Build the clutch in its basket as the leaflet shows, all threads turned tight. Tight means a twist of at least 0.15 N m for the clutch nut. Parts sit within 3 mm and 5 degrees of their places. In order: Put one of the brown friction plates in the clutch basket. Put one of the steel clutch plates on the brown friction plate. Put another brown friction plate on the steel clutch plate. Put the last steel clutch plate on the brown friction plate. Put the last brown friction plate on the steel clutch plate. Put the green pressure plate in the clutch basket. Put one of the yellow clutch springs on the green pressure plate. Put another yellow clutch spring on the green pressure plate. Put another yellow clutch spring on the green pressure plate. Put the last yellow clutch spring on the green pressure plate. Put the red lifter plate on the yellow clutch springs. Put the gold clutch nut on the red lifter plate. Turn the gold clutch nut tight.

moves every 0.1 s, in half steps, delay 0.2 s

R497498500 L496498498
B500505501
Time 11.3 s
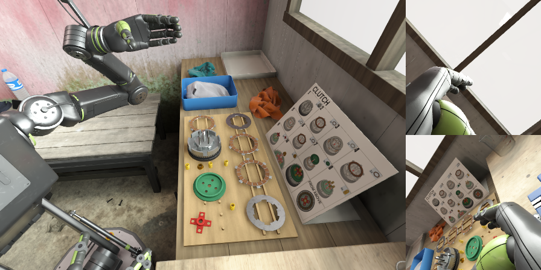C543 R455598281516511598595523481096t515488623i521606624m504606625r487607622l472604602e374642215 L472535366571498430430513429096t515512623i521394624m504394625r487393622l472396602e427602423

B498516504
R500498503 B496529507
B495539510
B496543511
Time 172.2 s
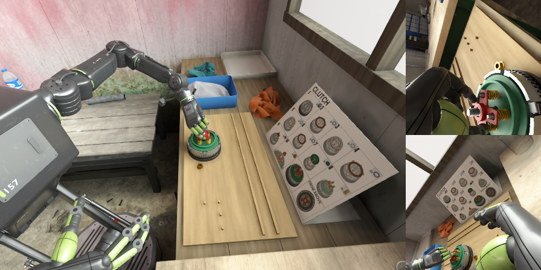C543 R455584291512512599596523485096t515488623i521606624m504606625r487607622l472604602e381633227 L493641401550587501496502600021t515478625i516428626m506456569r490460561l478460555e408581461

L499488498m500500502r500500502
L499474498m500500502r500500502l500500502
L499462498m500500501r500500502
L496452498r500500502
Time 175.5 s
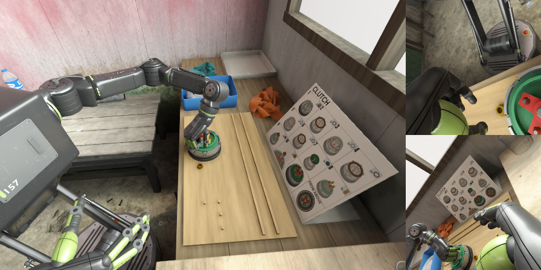C543 R455584291512512599596523485096t515488623i521606624m504606625r487607622l472604602e381633227 L490639378516598487595488529018t515476624i515430625m506456574r490460566l479461560e450591431

L496516483509536505500
L497516484509534505500
L497520487511534507500e523490455
L498522491511534507500e522478457
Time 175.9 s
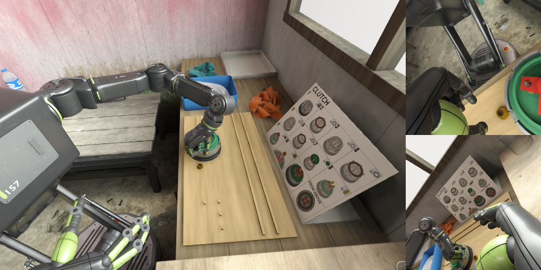C543 R455584291512512599596523485096t515488623i521606624m504606625r487607622l472604602e381634227 L489644374509599491600492501018t515476624i515430625m506456574r490460566l479461560e455591422

L499520493511534504500e518484459
L499522496511536504500e515488462
L497520497509532505500e514490463
L499510498505520503500
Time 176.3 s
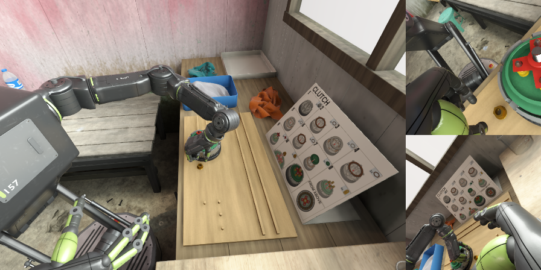C543 R455584291512512599596523485096t515488623i521606624m504606625r487607622l472604602e381634227 L489649373502600497597497474018t515476624i515430625m506456574r490460566l479461560e460587413

hold
hold
L496498501
hold
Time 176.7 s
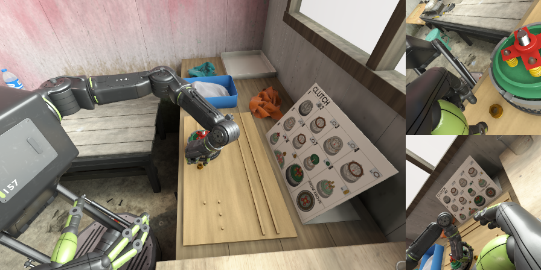C543 R455584291512512599596523485096t515488623i521606624m504606625r487607622l472604602e380633227 L489651373500600500593500462018t515476624i515430625m506456574r490460566l479461560e461587410

L498500501
L497514505500502500500
L493530511500504500500
L496536514500504500500
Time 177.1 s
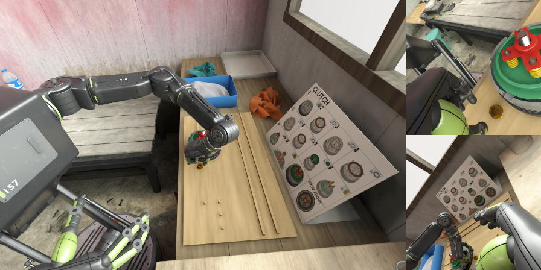C543 R455584291512512599596523485096t515488623i521606624m504606625r487607622l472604602e380633227 L489652373500600500593500462018t515476624i515430625m506456574r490460566l479461560e461588411

L499534514499504498500
L500528510
L501520507500502500500
hold
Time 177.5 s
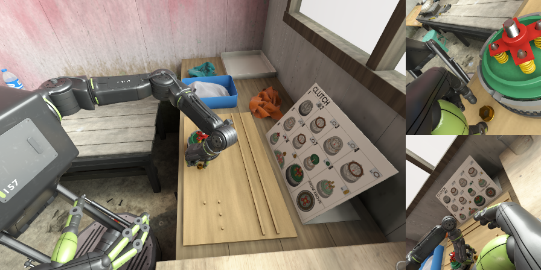C543 R455584291512512599596523485096t515488623i521606624m504606625r487607622l472604602e381633227 L488660376500600500591500460018t515476624i515430625m506456574r490460566l479461560e460591412

L497500500
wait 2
Lt500490500i501510500
Lt500496500i500503500m500500499r500500499l500500499
Lt500492498i501508498m500500497r500500497l500500497
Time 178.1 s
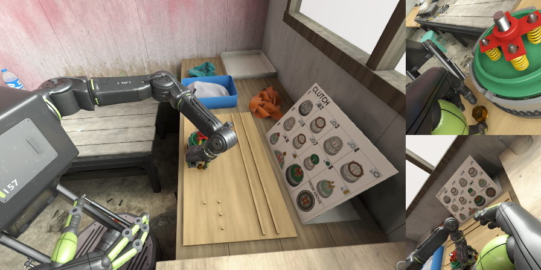C543 R455584291512512599596523485096t515488623i521606624m504606625r487607622l472604602e381633227 L489662376500600500591500459017t515476624i515431625m506456574r490460566l479461560e460592411

Lt501489497i502513496l501500497
Lm500500497r500500497
Lm500500497r500500497l501499497
Li501508498m500500497r500500497
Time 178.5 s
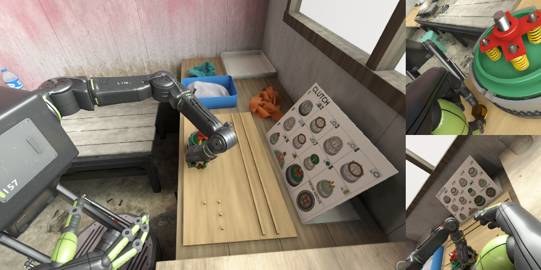C543 R455584291512512599596523485096t515488623i521606624m504606625r487607622l472604602e381633227 L489662376500600500591500459006t515468623i516437624m507456572r490460564l479461558e460592411

Lm500500497r500500497
Lm500500497r500500497l500500498
Lm500500497l500500498
Lm500500497r500499497l500500498
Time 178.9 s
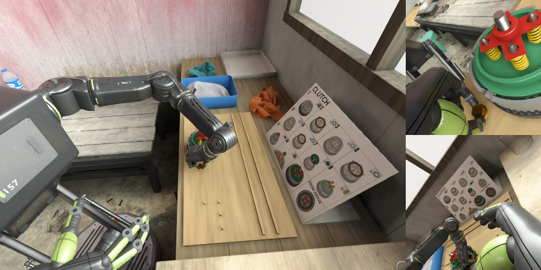C543 R455584291512512599596523485096t515488623i521606624m504606625r487607622l472604602e381633227 L489662376500600500591500459005t515467623i516438624m507456568r490460560l479460555e460592411

hold
Lm500500497l500499498
L498500501
Lm500499498r499499499
hold
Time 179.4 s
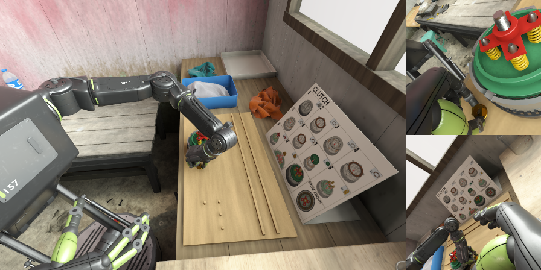C543 R455584291512512599596523485096t515488623i521606624m504606625r487607622l472604602e381633227 L489662376500600500591500459005t515467623i516438624m507456564r490459557l479459552e460592411

hold
L498486501500498500500r500498499l500499500
L498472501500490500500
L497468500499464498500
L497470500499440498500e492492525
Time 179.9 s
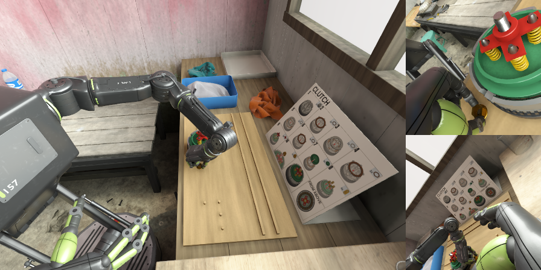C543 R455584291512512599596523485096t515488623i521606624m504606625r487607622l472604602e381633227 L489660376500600500592500461006t515467623i516438624m507455562r490458556l478459551e460591412

L498472501500428500500e487490531
L498472501498426501500e485492535
L498472501497426500500e480490545
L497472503499426498500
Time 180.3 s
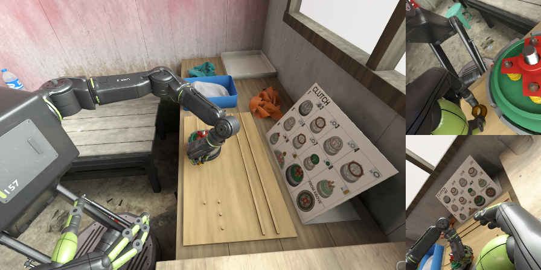C543 R455584291512512599596523485096t515488623i521606624m504606625r487607622l472604602e381633227 L489653376500600500599500512006t515467623i516438624m507455562r490457556l478458551e457589419

L498472504500428500500
L499470506500428500500
L499474506500426500500
L499474508499426498500e456490557
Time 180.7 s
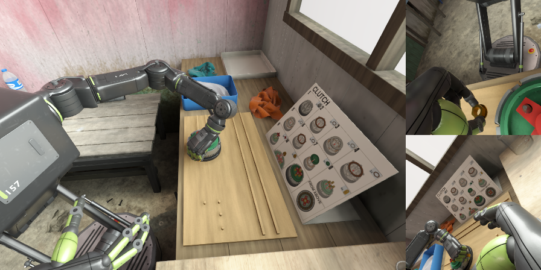C543 R455584291512512599596523485096t515488623i521606624m504606625r487607622l472604602e381634227 L489648377500600500582500558006t515467623i516438624m507455562r490457556l478458551e450588431

L499474511499428498500e450488556
L500476513497426500500e450488553
L500478513497426500500e448488550
L501478514500426500500
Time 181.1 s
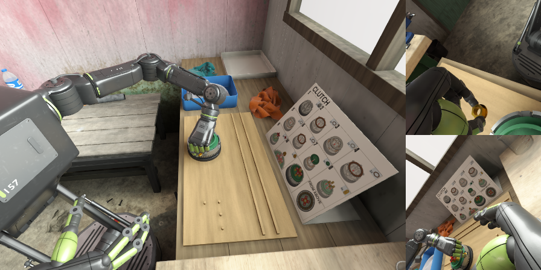C543 R455584291512512599596523485096t515488623i521606624m504606625r487607622l472604602e380633227 L489643379500600500538500592006t515467623i516438624m507455562r490457556l478458551e440585443

L501476514500428500500
L501478517499428498500
L501478517499426498500
L501480517498426501500
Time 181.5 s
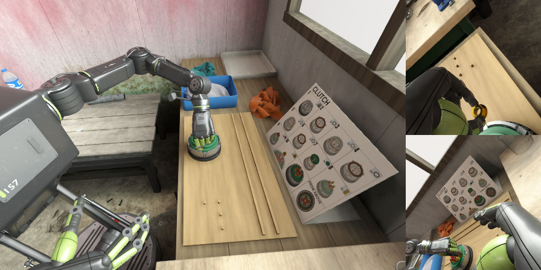C543 R455584291512512599596523485096t515488623i521606624m504606625r487607622l472604602e381633227 L490639383500600500483500598006t515467623i516438624m507455562r490457556l478458551e428583452

L502482519498426501500
L502482519500426500500
L501484520500426500500
L502486522500426500500
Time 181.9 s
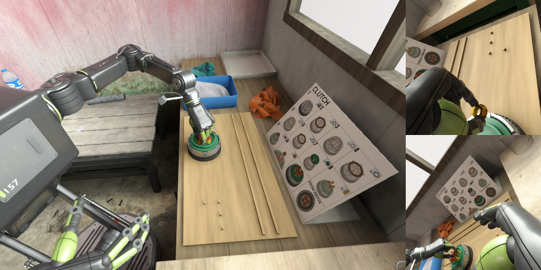C543 R455584291512512599596523485096t515488623i521606624m504606625r487607622l472604602e381633227 L491635387500600500433500574006t515467623i516438624m507455562r490457556l478458551e419583457

L503488523500426500500
L503490523500426500500
L503494523499426498500
L503498523499424498500
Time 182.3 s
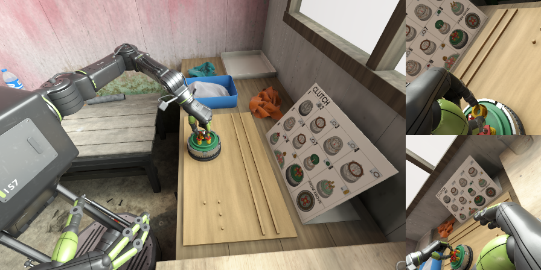C543 R455584291512512599596523485096t515488623i521606624m504606625r487607622l472604602e381633227 L492633392499600500404499527006t515467623i516438624m507455562r490457556l478458551e419583457

L503500523498426501500
Re499500498 L502500522498428501500e541492477
L504500520500440500500
L502498519502454499500
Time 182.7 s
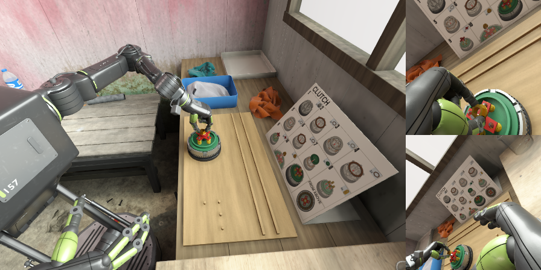C543 R455584291512512599596523485096t515488623i521606624m504606625r487607622l472604602e381633227 L493633398499600499404499471006t515467623i516438624m507455562r490457556l478458551e425583454

L499500511501474502500
hold
hold
hold
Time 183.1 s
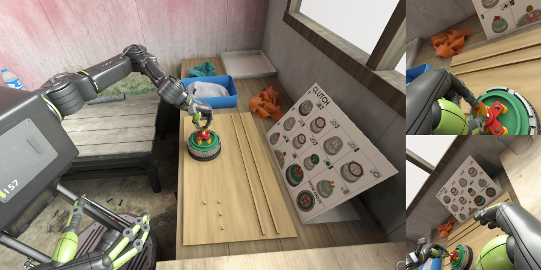C543 R455584291512512599596523485096t515488623i521606624m504606625r487607622l472604602e381633227 L494633401499600499417499445006t515467623i516438624m507455562r490457556l478458551e429582452

hold
L496500501499498498500
L494502502499496498500
L493502501
L496504498
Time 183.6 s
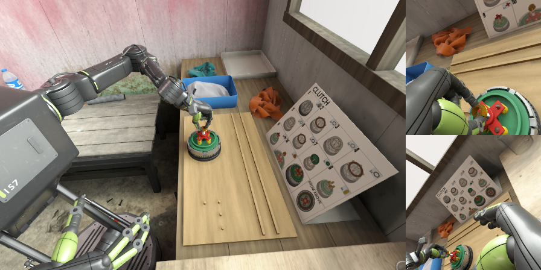C543 R455584291512512599596523485096t515488623i521606624m504606625r487607622l472604602e381633227 L493634402500600499417499444006t515467623i516438624m507455562r490457556l478458551e429582452

L499506498
L499506498
L497508500
L497508500
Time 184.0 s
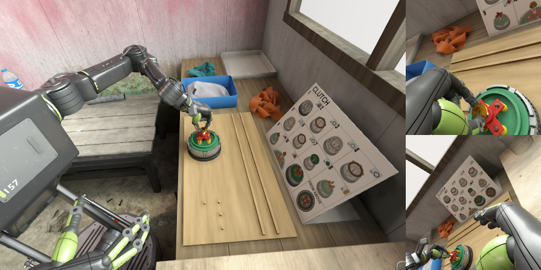C543 R455584291512512599596523485096t515488623i521606624m504606625r487607622l472604602e381633227 L493636402500600499417499444006t515467623i516438624m507455562r490457556l478458551e429583452

L497508500
L499508498
hold
hold
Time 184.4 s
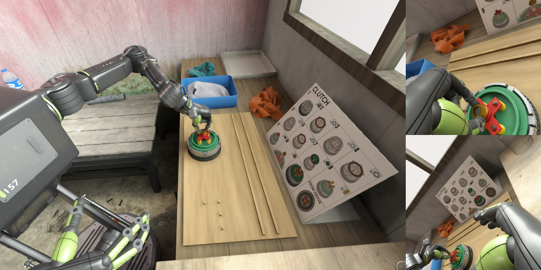C543 R455584291512512599596523485096t515488623i521606624m504606625r487607622l472604602e381633227 L493638402500600499417499444006t515468623i516438624m507455562r490457556l478458551e429583452

hold
L497500500502520499500t501489497i501510498
L497500500502544499500t502484495i502515496
L497500500500568500500t502483494i502515495
L497500500501586502500t502482494i503517494
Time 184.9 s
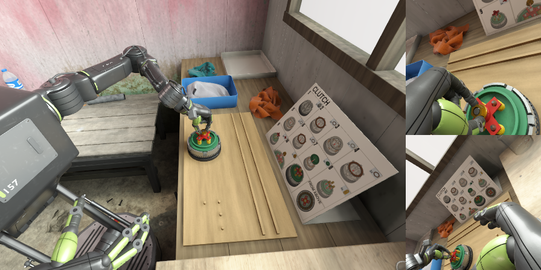C543 R455584291512512599596523485096t515488623i521606624m504606625r487607622l472604602e381633227 L493638402500600499412500453005t515467623i515438625m507455562r490457556l478458551e425583454

L497502500501592502500
L497502500500588500500
L497502500500582500500
L497502500500578500500
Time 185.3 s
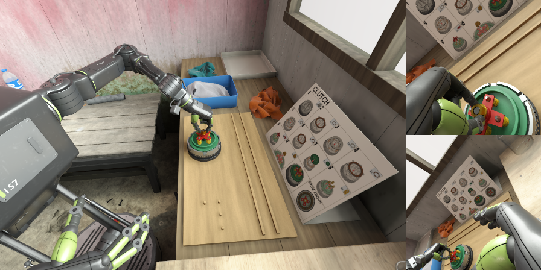C543 R455584291512512599596523485096t515488623i521606624m504606625r487607622l472604602e381633227 L493638402499600500402499521004t516466623i515438625m507455562r490457556l478458551e414584459

L497502500500576500500
L497502500500576500500
L497502500500578500500
L494502499500584500500
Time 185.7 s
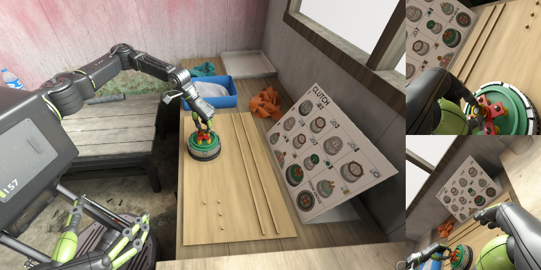C543 R455584291512512599596523485096t515488623i521606624m504606625r487607622l472604602e381633227 L494638402499600500425500566004t516466623i515438625m507455562r490457556l478458551e414584459

L494502499503592500500
Re499500498 L494502499503596500500e568496463
L494502499501598502500
L494502499501600502500
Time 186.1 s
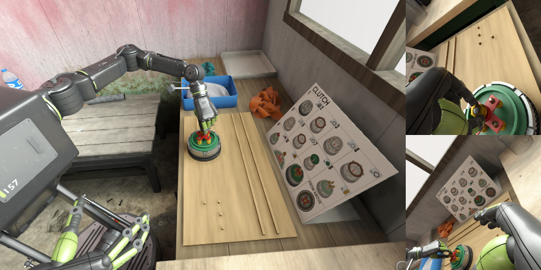C543 R455584291512512599596523485096t515488623i521606624m504606625r487607622l472604602e381633227 L494638402501600500489500599004t515466623i515438625m507455562r490457556l478458551e426584454

L494502499501598502500
L494502499501572502500
L494502502501534502500
L494502502
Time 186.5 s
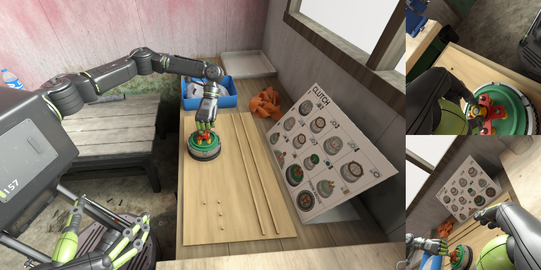C543 R455584291512512599596523485096t515488623i521606624m504606625r487607622l472604602e381633227 L494638401501600499549500587004t515466623i515438625m507455562r490457556l478458551e440584443

hold
Lt502484495
L494502502501498502500t501492498i502508498
L494502502501492502500t500501500i500499500
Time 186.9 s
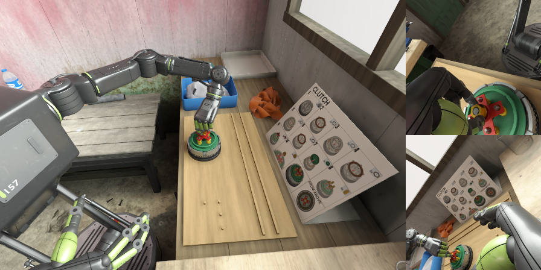C543 R455584291512512599596523485096t515488623i521606624m504606625r487607622l472604602e381633227 L494638401501600499556500583004t515466623i515438625m507455562r490457556l478458551e441584442

Re499500498 L494502502500478500500t500502500i500497500e486494514
L496502501500464500500t501502500
L497500503500442500500
L497500503502418499500t501501500
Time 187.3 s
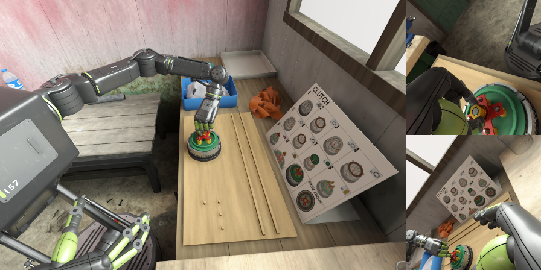C543 R455584291512512599596523485096t515488623i521606624m504606625r487607622l472604602e380633227 L494638402500600500546500589008t514469624i515436625m507455562r490457556l478458551e437583445

L498498501500404497500
L498498501499400498500
L498498501499406498500
L500498503497412497500
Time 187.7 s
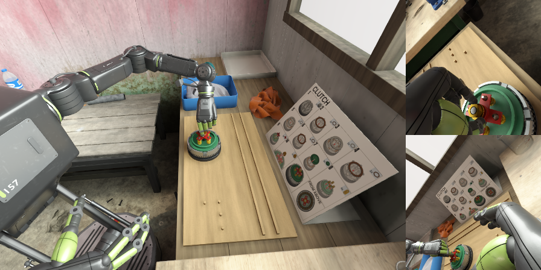C543 R455584291512512599596523485096t515488623i521606624m504606625r487607622l472604602e380633227 L493638402500600501485499599011t515470624i515433625m507455562r490457556l478458551e423584455

L500498503497416497500i500504500
L497496503499422498500i500504499
L496496501500424500500i500504499
L496498498500424500500i500504499
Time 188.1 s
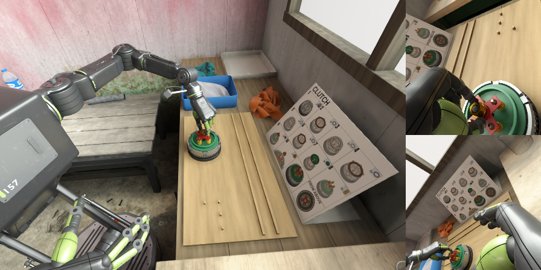C543 R455584291512512599596523485096t515488623i521606624m504606625r487607622l472604602e380633227 L493639402500600500428500569011t515470624i515433625m507455562r490457556l478458551e413584460

L497498500499422498500i500505499
L497498500499420498500
L497498500500412500500
L499498498500404500500
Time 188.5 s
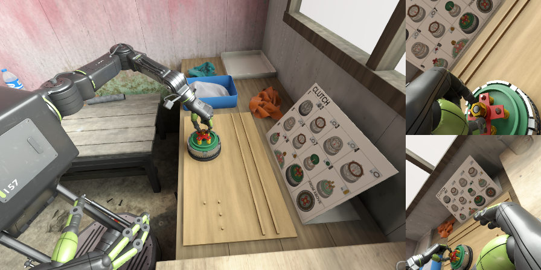C543 R455584291512512599596523485096t515488623i521606624m504606625r487607622l472604602e381633227 L493639403500600500402500518010t515470624i515435625m507455562r490457556l478458551e414584459

Re500500500 L499498498500400500500e577496461
L499498498500400500500
L499496498500402500500
L499498498500410500500t501498499i500499500
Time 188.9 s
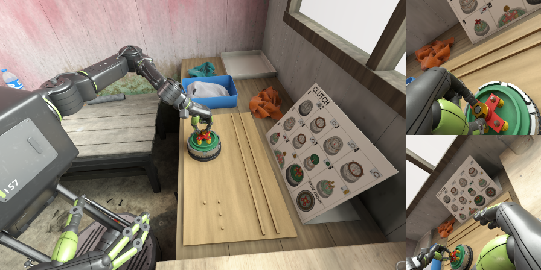C543 R455584291512512599596523485096t515488623i521606624m504606625r487607622l472604602e381633227 L493639403500600499415500448010t515471624i515437624m507455562r490457556l478458551e429583451

L499498498500446500500t502497499
L499500498501482502500
L498498501t503497499
Lt503496499
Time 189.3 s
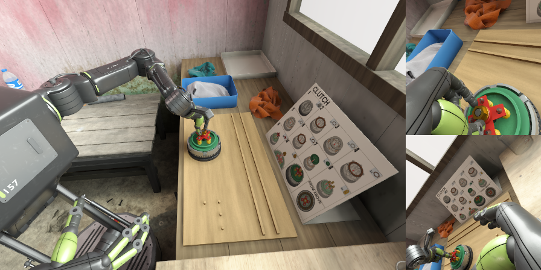C543 R455584291512512599596523485096t515488623i521606624m504606625r487607622l472604602e380633227 L493639403501600500451500413010t513471623i515436624m507455562r490457556l478458551e438584444

Lt502501501i500501501m499501512r500503510l501503508
L500498497t501502501
L501498494t501502501i500502501
L501498494500502500500i500504500
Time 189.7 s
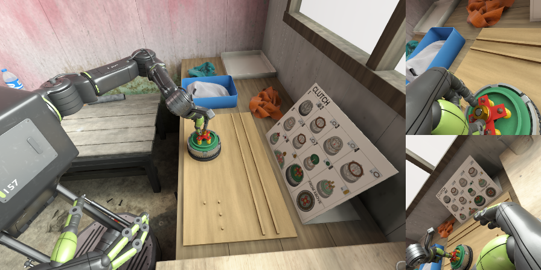C543 R455584291512512599596523485096t515488623i521606624m504606625r487607622l472604602e380633227 L493639403501600500451500413011t514472624i515436625m506457568r490459560l479460555e439584444

L499498496500506500500i500505500m500500501l500500501
L497498497500518500500t501494499i501505498e492492509
Re503504507 L497498497500536500500t501487497i502512496m500500497r500500498l500499498
L497498497500566500500t501480494i503518492r500500497l501500497
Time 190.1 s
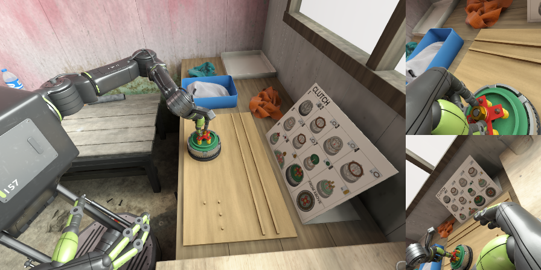C543 R455584291512512599596523485096t515488623i521606624m504606625r487607622l472604602e380633227 L494639402500600500448500414012t515474624i515437626m506457574r490460566l479461559e438583445

L496498498500590500500t501481494i503519493l501499497
L496498498501600502500m500500497r500500497l501499497
L496498498501600502500m500500497r500500497
L496500498500596500500m500500497l500500498
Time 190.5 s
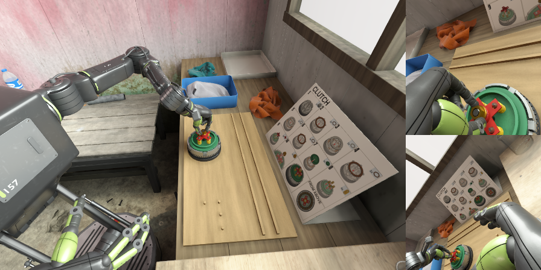C543 R455584291512512599596523485096t515488623i521606624m504606625r487607622l472604602e381634228 L494639402500600500412500453006t516469623i516440625m506456572r490460563l479460557e425584454

L496500498500590500500m500500497r500500497l500500498
L496498498500584500500
L496500498500578500500m500500497r500499497l500499498
L497500500500576500500
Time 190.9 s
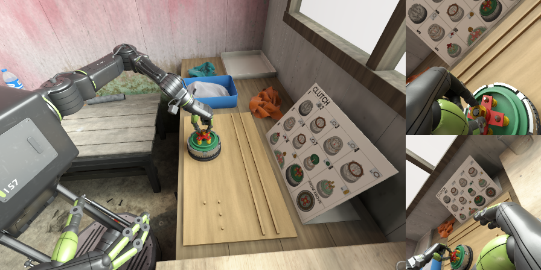C543 R455584291512512599596523485096t515488623i521606624m504606625r487607622l472604602e381634228 L494638401500600501403500523006t516469623i516440625m506456568r490460560l479460554e414583459

L497498500500574500500m500500497r500499498l500499498
L497500500500574503500
L497500500500578503500t500483495i503519493m500499497r500499499l500499499
L496500498501586502500
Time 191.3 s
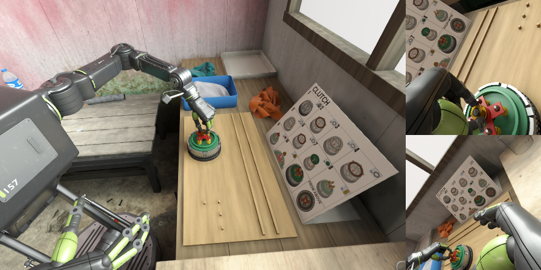C543 R455584291512512599596523485096t515488623i521606624m504606625r487607622l472604602e381634228 L494638401501600500430500572006t516469623i516440625m506456565r490459557l478459552e415584459

Re500502500 L496500498501592502500e562496468
L497500500501598502500r499499499
L497498500501600502500
L496498498501600502500
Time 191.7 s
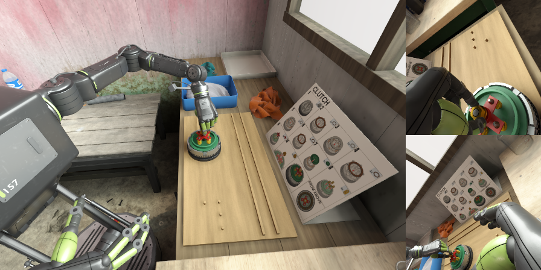C543 R455584291512512599596523485096t515488623i521606624m504606625r487607622l472604602e381634228 L494638401501600500499500600006t516469624i516440625m506455563r490458556l478458551e428583452

L497498497503588500500
L499498498503550500500
L499498498501516502500
hold
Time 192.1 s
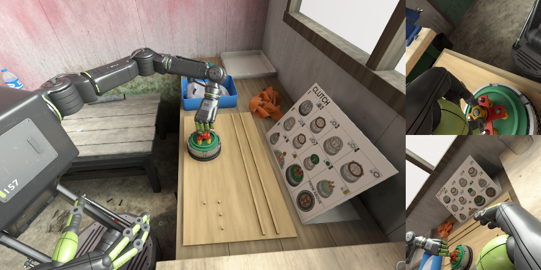C543 R455584291512512599596523485096t515488623i521606624m504606625r487607622l472604602e381634228 L494638401501600499554500584006t517469624i516441625m506455563r490458556l478458551e441584442

Li503517493r500499500
Lt499490497i502510497
L497498500502494499500t500498499i501503499r500500499
L497498500502484499500t500502500i500499500r500501500
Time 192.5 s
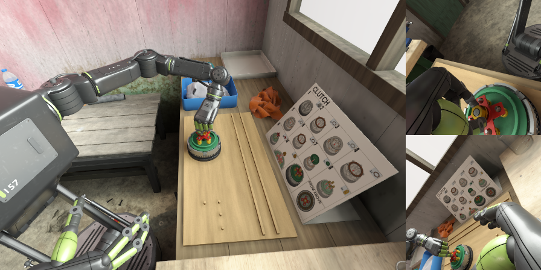C543 R455584291512512599596523485096t515488623i521606624m504606625r487607622l472604602e381634228 L494638401500600499556501583006t517469624i516440625m506455563r490457556l478458551e441584442

L497498500500466500500t500503500i499497500
L498498501500446500500t500503500i499497500
R497498500 L498498501499422498500
L497498500499402498500
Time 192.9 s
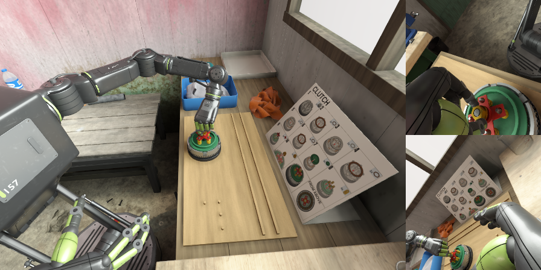C543 R455584291512512599596523485096t515488623i521606624m504606625r487607622l472604602e381634228 L494638401500600500533500594011t516473624i515437625m506455563r490458556l478458551e436584446

L496498501499396498500t500499500
L496496501499400498500t500499500
L497496500499412498500
L499496498499420498500
